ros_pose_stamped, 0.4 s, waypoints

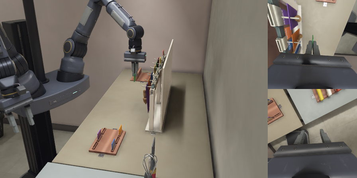R 366 -370 222, 25 0 -97, 1 -100 0, 54. L 456 250 260, 0 -3 -100, -93 -36 1, 4. Base. Camera 1155 -794 717, -51 76 -40, 83 56 0
right_pose: {position: {x: 0.3657, y: -0.3697, z: 0.2222}, orientation: {x: -0.992, y: -0.005, z: -0.128, w: 0.000}}
right_gripper: {position: 0.0540}
left_pose: {position: {x: 0.4565, y: 0.2502, z: 0.2602}, orientation: {x: 0.826, y: -0.564, z: 0.009, w: 0.010}}
left_gripper: {position: 0.0039}
base: {forward: 0.0000, left: 0.0000, turn_left: 0.000}

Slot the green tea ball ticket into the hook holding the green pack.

right_pose: {position: {x: 0.3660, y: -0.3695, z: 0.2222}, orientation: {x: -0.992, y: -0.005, z: -0.128, w: 0.000}}
left_pose: {position: {x: 0.4273, y: 0.4002, z: 0.2925}, orientation: {x: 0.826, y: -0.564, z: 0.011, w: 0.006}}
left_gripper: {position: 0.0054}
base: {forward: 0.0000, left: -0.0001, turn_left: 0.000}
